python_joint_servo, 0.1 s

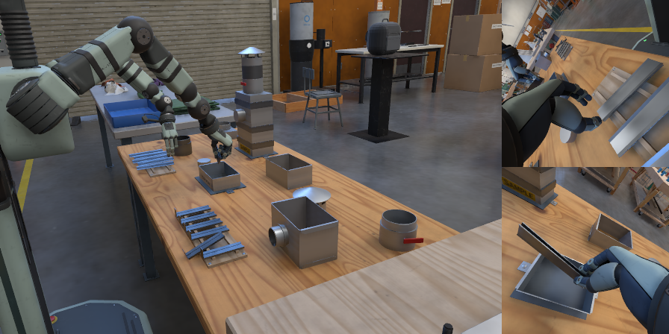R joints 126 -12 16 90 7 -6 36, 572 -23 106, -13 33 -93, 94 -25 -22, 0, tips 12 31 104, 19 43 106, 5 45 105, -9 35 47. L joints 120 36 10 93 -8 -43 -113, 463 245 66, 0 0 -100, 10 100 0, 32, tips 13 -17 104, 20 -62 106, 6 -62 105, -9 -34 55. Torso joints 677. Base. Camera 134 -1212 521, 40 85 -34, 90 -44 -4
right.servo_j([2.193, -0.204, 0.274, 1.576, 0.130, -0.102, 0.632])
right.gripper.move(0.000)
right.move_thumb(0.012, 0.031, 0.104)
right.move_index(0.019, 0.043, 0.106)
right.move_middle(0.005, 0.045, 0.105)
right.move_ring(-0.009, 0.035, 0.047)
left.servo_j([2.099, 0.620, 0.180, 1.615, -0.138, -0.753, -1.979])
left.gripper.move(0.032)
left.move_thumb(0.013, -0.017, 0.104)
left.move_index(0.020, -0.062, 0.106)
left.move_middle(0.006, -0.062, 0.105)
left.move_ring(-0.009, -0.034, 0.055)
torso.move(0.677)
base.move(0.000, 0.000, 0.000)

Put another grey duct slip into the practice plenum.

right.servo_j([2.169, -0.219, 0.259, 1.528, 0.188, -0.050, 0.503])
right.move_thumb(0.015, 0.046, 0.099)
right.move_index(0.018, 0.038, 0.103)
right.move_middle(0.005, 0.041, 0.103)
left.servo_j([2.097, 0.620, 0.181, 1.614, -0.138, -0.752, -1.979])
